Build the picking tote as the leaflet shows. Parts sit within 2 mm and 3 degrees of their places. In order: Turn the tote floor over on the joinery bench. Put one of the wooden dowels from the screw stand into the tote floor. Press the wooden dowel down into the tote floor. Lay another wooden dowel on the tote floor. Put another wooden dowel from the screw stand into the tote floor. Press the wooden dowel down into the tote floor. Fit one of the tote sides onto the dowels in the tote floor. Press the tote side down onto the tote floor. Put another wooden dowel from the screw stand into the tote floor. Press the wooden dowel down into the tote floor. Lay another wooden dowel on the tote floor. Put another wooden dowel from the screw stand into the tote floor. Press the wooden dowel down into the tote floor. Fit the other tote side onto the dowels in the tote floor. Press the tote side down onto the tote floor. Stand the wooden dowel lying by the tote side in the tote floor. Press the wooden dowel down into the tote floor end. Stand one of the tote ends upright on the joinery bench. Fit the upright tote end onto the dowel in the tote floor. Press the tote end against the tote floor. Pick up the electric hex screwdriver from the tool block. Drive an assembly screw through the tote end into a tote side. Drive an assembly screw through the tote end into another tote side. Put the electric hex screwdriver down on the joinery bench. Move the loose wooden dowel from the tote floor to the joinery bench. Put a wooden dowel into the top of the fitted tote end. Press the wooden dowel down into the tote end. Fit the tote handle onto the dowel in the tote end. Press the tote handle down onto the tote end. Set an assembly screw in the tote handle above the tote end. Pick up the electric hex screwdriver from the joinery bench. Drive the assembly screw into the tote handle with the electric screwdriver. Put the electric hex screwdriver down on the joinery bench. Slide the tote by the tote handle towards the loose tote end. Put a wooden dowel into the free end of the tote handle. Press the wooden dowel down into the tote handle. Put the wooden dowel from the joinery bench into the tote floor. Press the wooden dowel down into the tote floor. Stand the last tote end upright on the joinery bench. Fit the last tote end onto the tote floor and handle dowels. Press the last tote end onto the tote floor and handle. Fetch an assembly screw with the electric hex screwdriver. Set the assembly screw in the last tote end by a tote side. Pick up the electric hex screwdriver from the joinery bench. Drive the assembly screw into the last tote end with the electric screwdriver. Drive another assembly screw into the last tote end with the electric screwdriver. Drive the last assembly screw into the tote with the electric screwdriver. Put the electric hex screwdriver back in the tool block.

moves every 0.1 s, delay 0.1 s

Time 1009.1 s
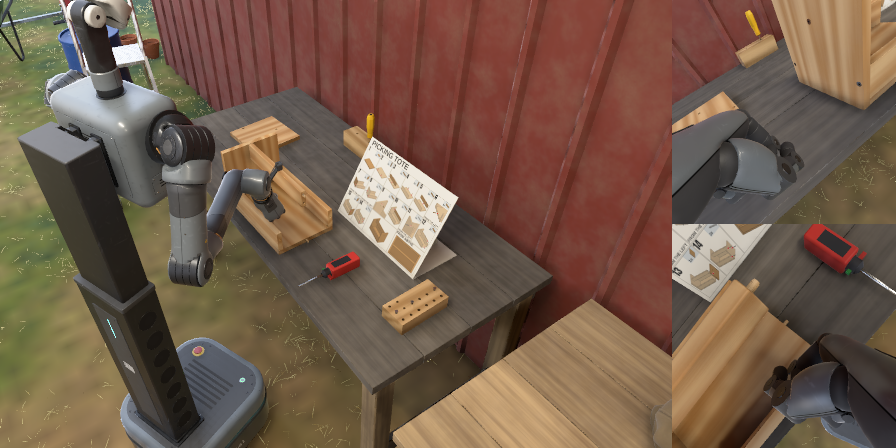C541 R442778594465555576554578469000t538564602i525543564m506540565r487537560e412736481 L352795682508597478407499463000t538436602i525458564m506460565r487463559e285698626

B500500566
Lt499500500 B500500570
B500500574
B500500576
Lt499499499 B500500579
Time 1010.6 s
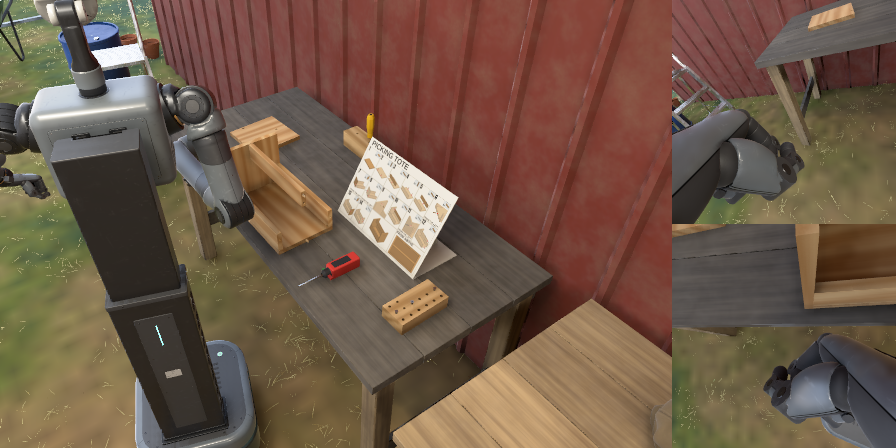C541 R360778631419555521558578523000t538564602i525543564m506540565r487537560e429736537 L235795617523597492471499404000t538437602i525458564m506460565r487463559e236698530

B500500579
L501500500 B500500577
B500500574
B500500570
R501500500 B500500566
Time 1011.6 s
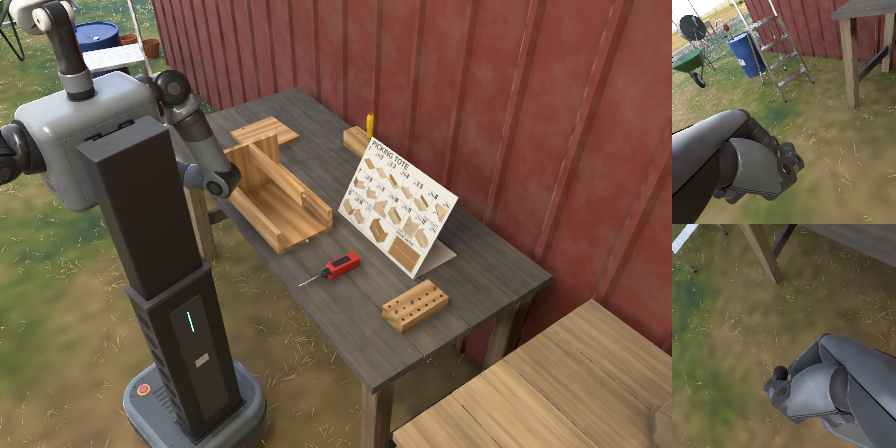C541 R308778616419555477539578549000t538564602i525543564m506540565r487537560e415736570 L207795541524597505524499403000t538437602i525458564m506460565r487463559e252698466

B500500537
R501500501 B500500531
L501500501 B500500525
B500500520
L500500501 B500500514
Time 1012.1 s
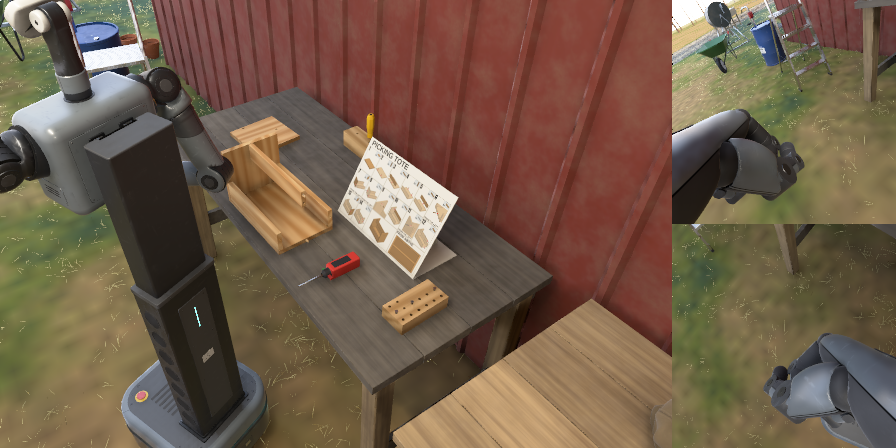C541 R296778608423555467532578554000t538564602i525543564m506540565r487537560e409736577 L206796520523597508536499407000t538437602i525458564m506460565r487463559e261698452

B500500508
L500499501 B501500501
B503500495
B508500487
R500500501 B513500479
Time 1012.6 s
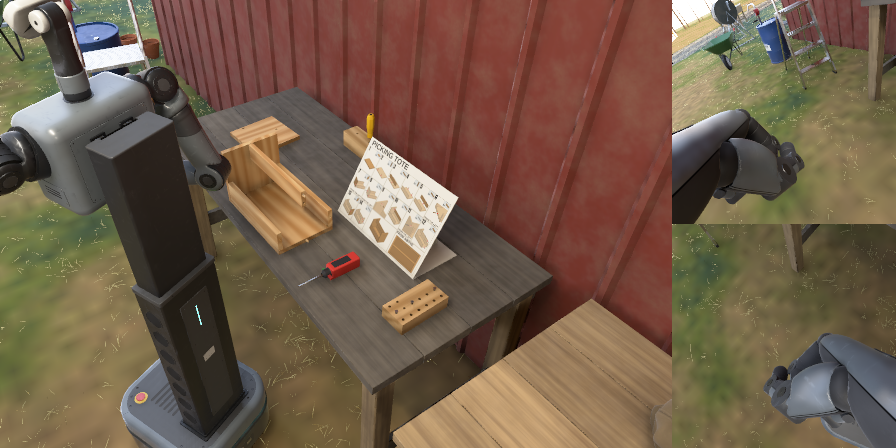C541 R294778607424554465530578555000t538564602i525543564m506540565r487537560e407736578 L206795517522597509539500408000t538437602i525458564m506460565r487463559e262698450

L498501502 B518500472
R499501502 B523499466
L499501502500501500500 B528499460
B532499455
B536499450
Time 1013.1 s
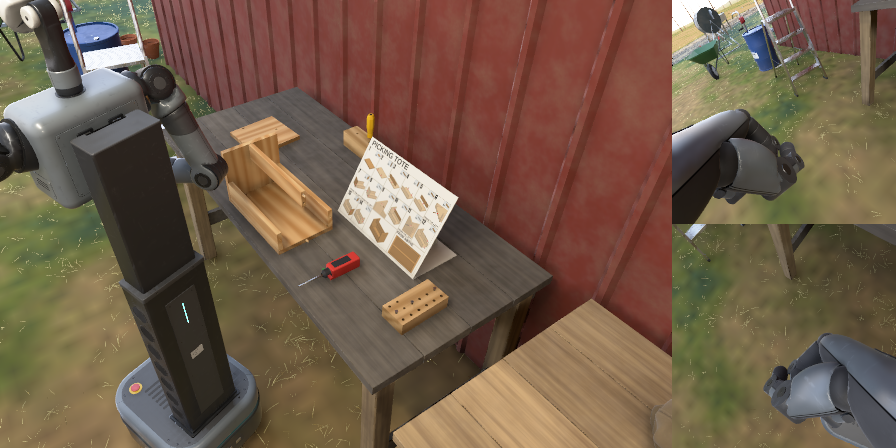C541 R295778620420555473536578551000t538564602i525543564m506540565r487537560e404736579 L197795540523597506528500404000t538437602i525458564m506460565r487463559e245698468

R501500501 B540498443
L500500502 B543498437
R500501502 B546497433
R500501502 B549497430
B552496426
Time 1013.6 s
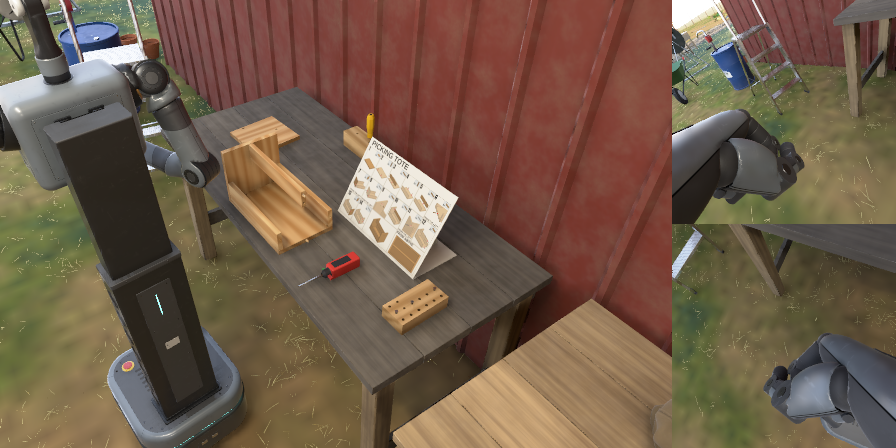C541 R299778646417555491547578542000t538564602i525543564m506540565r487537560e397736582 L186796590524597501506500400000t538437602i525458564m506460565r487463559e218698508

L501500501 B553496424
L501500501 B555496421
B557495420
B558495418
B558495418
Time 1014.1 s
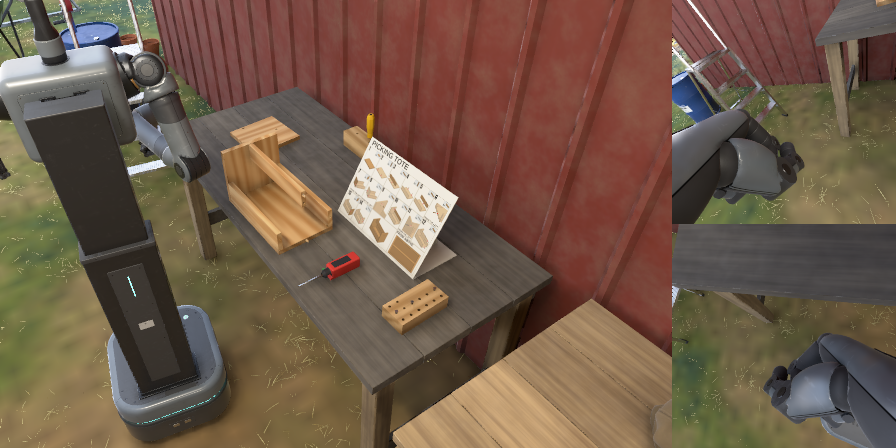C541 R314778679418555516557578526000t538564602i525543564m506540565r487537560e389736589 L190796658523597494476500403000t538437602i525458564m506460565r487463559e196698571

R502500500500501500500 B559495419
B559495418
B558495419
B556495422
R501500500 B555495425
